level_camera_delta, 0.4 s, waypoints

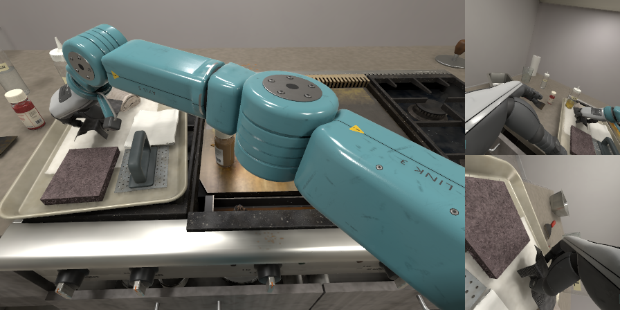R -300 315 418, -4 87 49, -100 0 -8, 17, tips 15 25 125, 15 71 126, 6 43 73. L -453 144 110, 58 52 63, 73 2 -68, 96, tips 15 12 123, 21 -106 124, 4 -106 125. Camera 379, 0 70 71, 100 0 0

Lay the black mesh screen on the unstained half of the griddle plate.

R502476499500500500497t500502500i500498500m500500500 L500500500
